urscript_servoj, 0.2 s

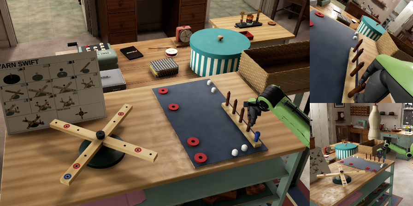R joints 18 27 100 -93 46, 538 -383 83, 0 0 -100, 66 -75 0, 11, tips 15 28 124, 16 65 126, 6 44 75, -10 40 67. Torso joints 768. Base. Camera 117 633 947, 55 -58 -60, -72 -69 1
servoj([0.3168, 0.4723, 1.7460, -1.6150, 0.8049])
rq_move(226)
set_thumb([0.015, 0.028, 0.124])
set_index([0.016, 0.065, 0.126])
set_middle([0.006, 0.044, 0.075])
set_ring([-0.010, 0.040, 0.067])
set_torso([0.768])
set_base([0.000, 0.000, 0.0000])

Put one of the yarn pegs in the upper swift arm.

servoj([0.3081, 0.4700, 1.7443, -1.6021, 0.8024])
rq_move(234)
set_thumb([0.015, 0.031, 0.124])
set_index([0.016, 0.061, 0.125])
set_middle([0.006, 0.043, 0.075])
set_ring([-0.010, 0.039, 0.066])
set_base([0.000, 0.000, 0.0004])
